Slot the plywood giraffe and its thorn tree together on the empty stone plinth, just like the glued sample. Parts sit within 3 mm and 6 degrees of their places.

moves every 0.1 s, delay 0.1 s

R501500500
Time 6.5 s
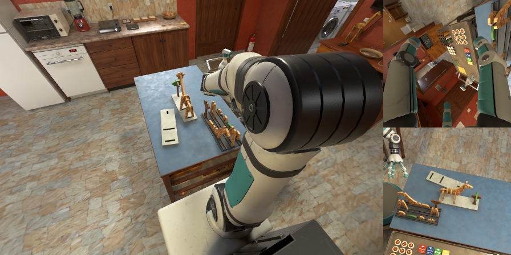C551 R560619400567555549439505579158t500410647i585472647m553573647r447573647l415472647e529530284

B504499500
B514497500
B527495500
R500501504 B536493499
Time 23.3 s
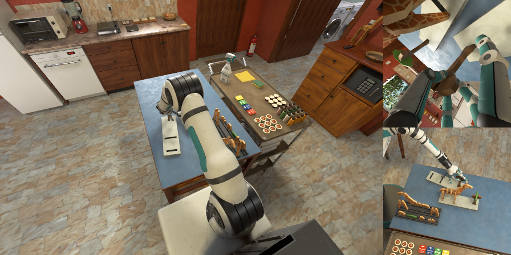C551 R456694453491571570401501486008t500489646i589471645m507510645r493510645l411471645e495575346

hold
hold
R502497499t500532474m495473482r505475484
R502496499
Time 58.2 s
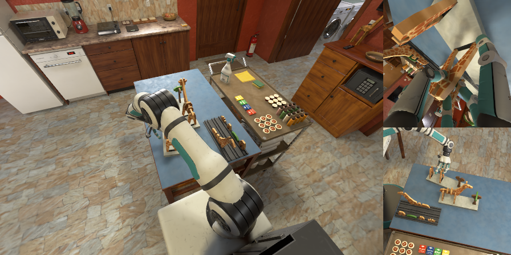C551 R462698411563576519478494597007t500488646i589471645m506509645r493509646l411471645e476587340

R501504500
R501504500
R502505499
R502504499
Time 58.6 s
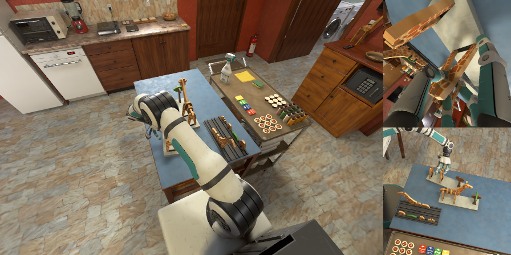C551 R462700412563576519478494597007t500488646i589471645m506509645r493509646l411471645e476588340

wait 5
Rt500517489m495488493r505488493
Rt500499500m500499500r500499500
Rm501500500r499500500
Rm501500500r499500500
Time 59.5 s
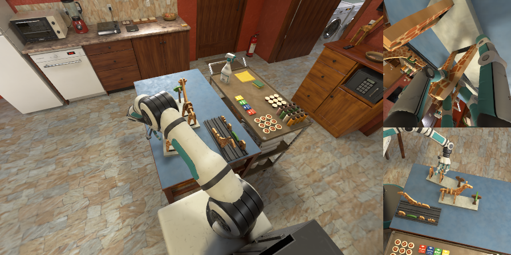C551 R462701412563576519478494597009t500485646i589471645m507510646r493509646l411471645e476588341

Rt500501499m501501499r499501499
Rt500500499
Rt500496499i502499499m503504499r497504499l498500499
Rt500495500i512496493m504505500r496506500l488496493
Rt500495500i513496492m504505501r496505501l487496492
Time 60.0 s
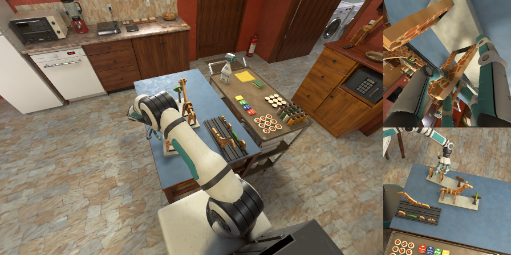C551 R462701412563576519478494597016t500483646i590471645m509512645r491512645l410471645e476589341

Rt500498501i513496492r498503501l487496492
Ri512496491m501501501l489497493
Ri511496491l492497494
Rl492497494
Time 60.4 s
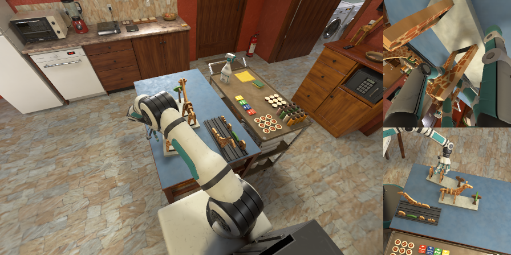C551 R462701412563576519478494597024t500480646i606465635m512516646r488516646l394466635e476589341

Rl494498495
hold
R501497499i501500499
R500494499
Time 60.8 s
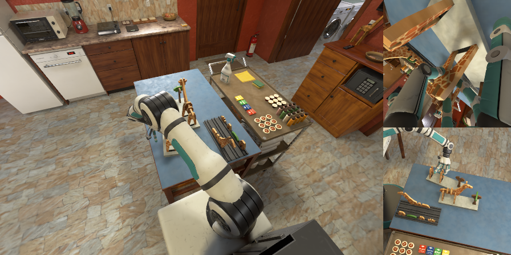C551 R462701412563576519478494597024t500480647i612463630m512516646r488516646l388463630e476588341

R499489499l499500499
R497484499
R495478499
R494473499l498499498
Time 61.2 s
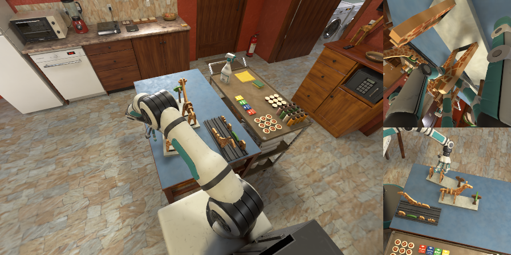C551 R461696411563576519478494597024t500480647i612463629m512516646r488516646l389464631e476585339

R496470499t500498500m501502500r499502500
R498468499501501501500
R505466499502503502500l499500499
R513462501503505503500
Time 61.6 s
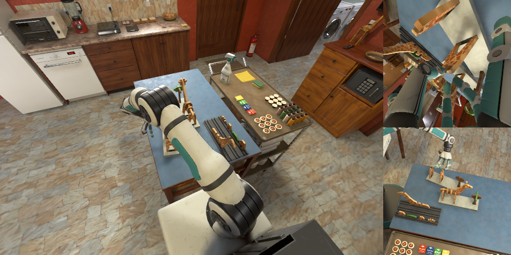C551 R459685411562576519478493597026t500478647i613463629m512517646r488517646l387463629e477580337

R521459502504506504500
R527460502504507505500
R533468502503508506500
R538481504502510507500
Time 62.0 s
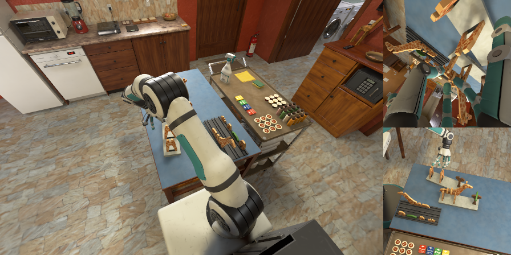C551 R466669412559578518487487598028t500478647i613463629m513518646r487518646l387464629e485566333

R542496507500511508500
R546508509498512510500
R548515509498513511500
R549516508499514512500
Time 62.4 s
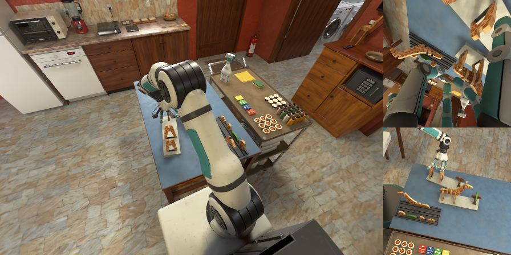C551 R485667415550586508507487599028t500478647i613463629m513518646r487518646l387463629e499559336

R548515507500514512500
R547514506501514512500
R547514504501514511500
R546512504502514511500
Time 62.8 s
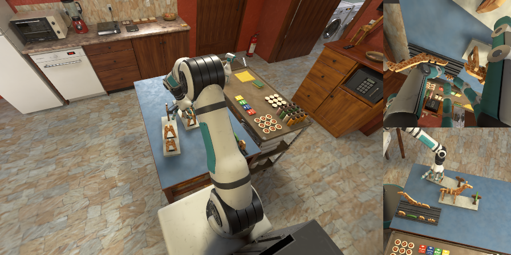C551 R502674417537593500526489596028t500478647i613463629m513518646r487518646l387463629e508557338

R546511503503514510500
R546509502504514510500
R546509500505515509500
R546508499505515509500
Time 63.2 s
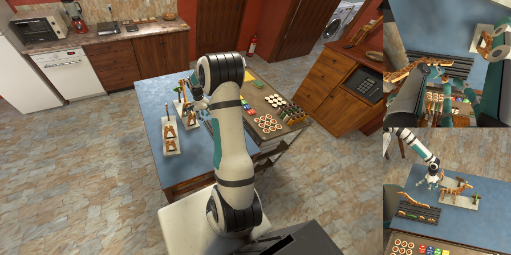C551 R523679419520598498550492586028t500478647i613463629m513518646r487518646l387463629e523555340

R545507498505515508500
R546506498506515507500
R546505497506516506500
R546506495506516506500
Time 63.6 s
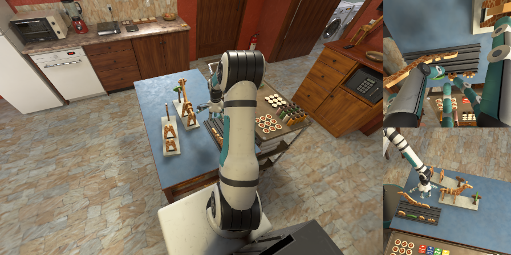C551 R542683419509600503569492572028t500478647i613463629m513518646r487518646l387463629e535554339

R544509496507515504500
R541516497506514502500
R536525500505513500500
R531534503504513498500
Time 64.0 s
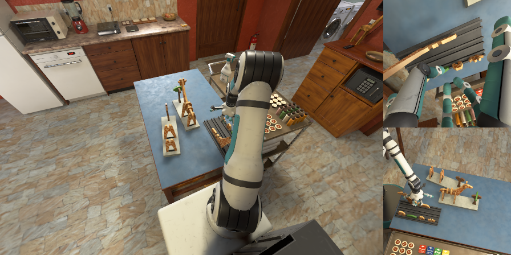C551 R560689418504599510584491554028t500478647i613463629m513518646r487518646l387463629e543557341

R526540503503512497500
R522541501503510497500
R518537500503508497500
R512530500502506498500
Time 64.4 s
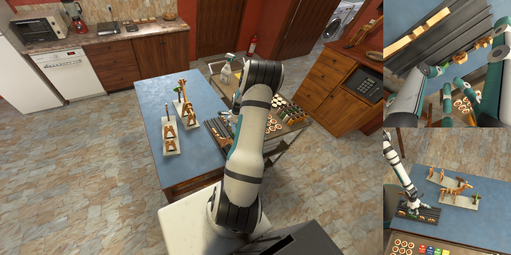C551 R571706420509599513591486539028t500478647i613463629m513518646r487518646l387463629e549567348

R506520499501504499500
R502510499
R500504499
hold
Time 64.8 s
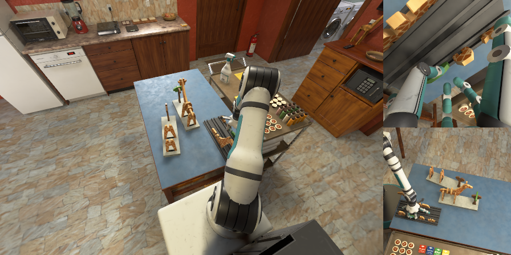C551 R574714420511598513593485534028t500478647i613463629m513518646r487518646l387463629e550572351

hold
hold
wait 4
R499499498
hold
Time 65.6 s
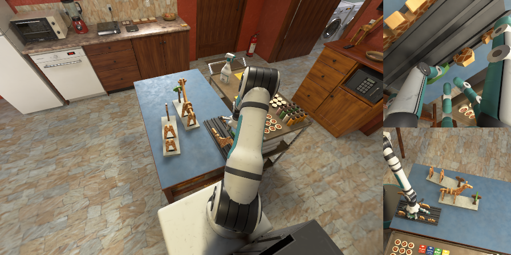C551 R573714420511598513593485535028t500478647i613463629m513518646r487518646l387463629e550572351

hold
hold
R499510499
R498519499
R498520499
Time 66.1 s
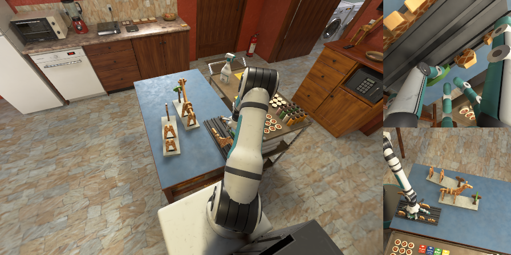C551 R573717420511598513593485535028t500478647i613463629m513518646r487518646l387463629e550573351

R499513500
R500507499
R500503499
hold
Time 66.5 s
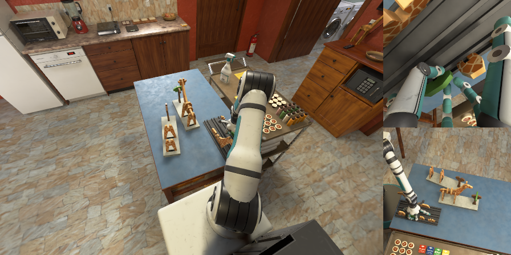C551 R573722420511598513593485535028t500478647i613463629m513518646r487518646l387463629e550578354

hold
Rt500502500m500499500r500499500
Rt500505500m498496500r502497500
hold
Rt500505500m497496500r502497500
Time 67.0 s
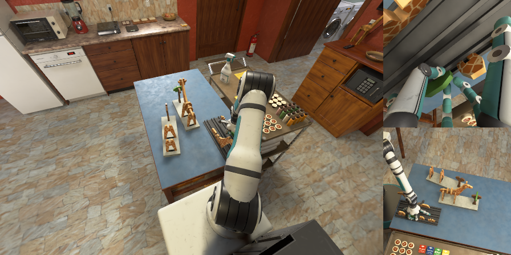C551 R573722420511598513593485535022t500482647i613463629m512516647r488516646l387463629e550578354

Rt500505500m497496500r502496500
Rt500505500m497496500r502497500
Rt500505500m497496500r503496500
Rm497496500r503496500
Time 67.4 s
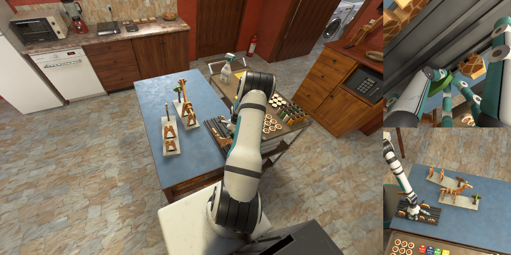C551 R573722420511598513593485535014t500486647i613463629m509512647r490513647l387463629e550578354

Rt500502499m499498499r501499500
Rt500514491i497501502m493489492r506491493l503501503
Rt500525481i494502505m487481484r512482485l506502505
Rt500532474i494502505m483475478r516477479
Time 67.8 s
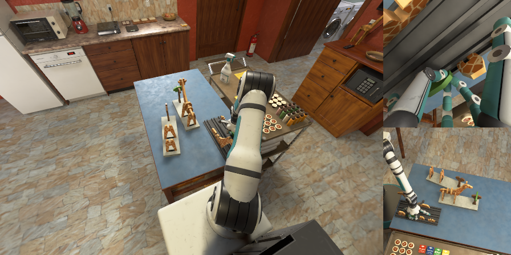C551 R573722420511598513593485535009t500488646i610464631m507511646r493511645l389464631e550578354

R500498499i494502505m485476479r514478481l506502505
R500494499i494502505l506502505
R500489499i494502504l506502505
R500487499i494502504l506502504
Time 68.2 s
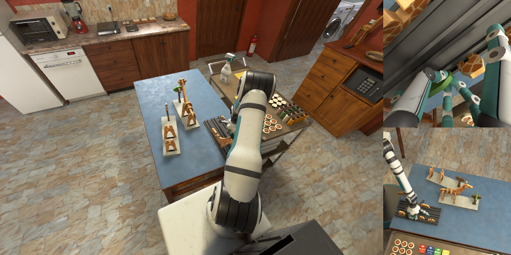C551 R573721420511598513593485535008t500489646i603467637m506511646r493511645l396467637e550576353

R500487499i494502504m486475480l506502504
R500490499i493502504m487475480l506502504
R500493499i493502504r513477482l507502504
R500496499i493502504
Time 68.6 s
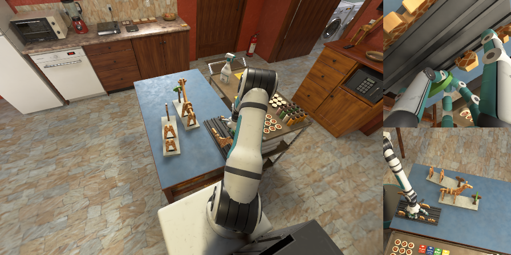C551 R573717420511598514593485535008t500489646i595469642m506511646r493511645l403469642e550573352

hold
Ri496502502l503501502
hold
hold
